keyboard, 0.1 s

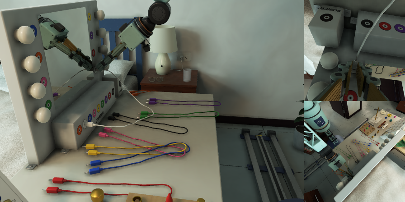R -224 302 1078, -75 65 13, -18 0 -98, 12. Camera 479, -1 41 91, 100 2 0

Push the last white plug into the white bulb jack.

> a3 x12
